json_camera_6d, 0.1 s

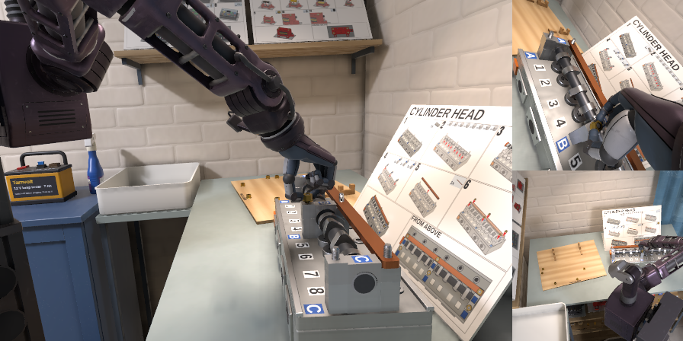R 84 49 536, 5 98 20, 87 -15 48, 8, tips 16 25 90, 15 53 92, 5 38 58, -8 35 52, -18 33 48. Base. Camera 294, -5 -98 -21
{"arm": {"position": [0.084, 0.049, 0.536], "rotation": [-0.497, -0.152, 0.855, 0.866, -0.147, 0.477], "gripper": 0.008, "thumb": [0.016, 0.025, 0.090], "index": [0.015, 0.053, 0.092], "middle": [0.005, 0.038, 0.058], "ring": [-0.008, 0.035, 0.052], "little": [-0.018, 0.033, 0.048]}, "base": [0.000, 0.000, 0.000]}

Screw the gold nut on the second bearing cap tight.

{"arm": {"position": [0.085, 0.049, 0.536], "rotation": [-0.497, -0.151, 0.855, 0.866, -0.148, 0.477], "gripper": 0.007, "thumb": [0.007, 0.026, 0.090], "index": [0.024, 0.051, 0.092], "middle": [0.005, 0.038, 0.058], "ring": [-0.008, 0.035, 0.052], "little": [-0.018, 0.033, 0.048]}, "base": [0.000, 0.000, 0.000]}
